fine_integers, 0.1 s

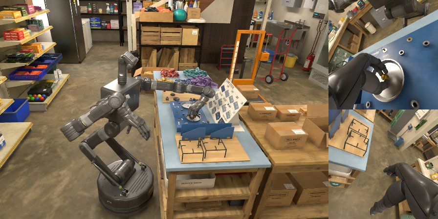R 392 -402 242, 0 0 -100, 99 17 0, 96, tips 15 -12 123, 21 106 124, 4 106 125, -13 107 122, -28 104 102. L 524 193 71, 0 -1 -100, 67 75 -1, 16, tips 16 -32 123, 24 -62 125, 6 -63 125, -9 -42 57, -22 -41 52. Base. Camera 919 -1264 962, -35 80 -49, 91 42 3
39154,-40233,24197,-20255,-24001,-43,9600,1497,-1203,12306,2111,10565,12424,395,10633,12532,-1254,10668,12163,-2815,10435,10223,52397,19333,7064,-11189,-29349,130,1581,1599,-3210,12343,2367,-6244,12484,578,-6337,12453,-913,-4166,5653,-2206,-4075,5224,0,0,0

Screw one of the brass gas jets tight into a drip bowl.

39195,-40258,24176,-20250,-23998,-48,9600,1492,-1200,12307,2113,10562,12425,393,10631,12533,-1256,10666,12164,-2816,10434,10224,52397,19253,6969,-10643,-29528,28,1703,1579,-3153,12283,2369,-6267,12484,575,-6357,12453,-1003,-4162,5633,-2121,-4090,5202,1,-14,-2
